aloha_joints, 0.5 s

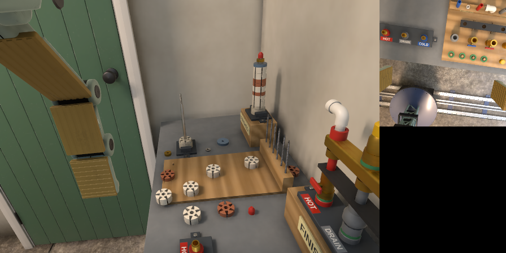R joints 19 27 116 0 37 -19, 648 -214 378, 0 0 -100, 0 -100 0, 176. Torso joints 220. Base. Camera 738 -299 534, 0 89 -46, 100 -4 -9
[0.334, 0.474, 2.025, 0.000, 0.642, -0.334, 1.00, 0.220, 0.000, 0.000, 0.000]

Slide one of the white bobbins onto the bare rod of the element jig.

[0.332, 0.474, 2.026, -0.002, 0.642, -0.330, 1.00, 0.220, 0.000, 0.019, 0.000]
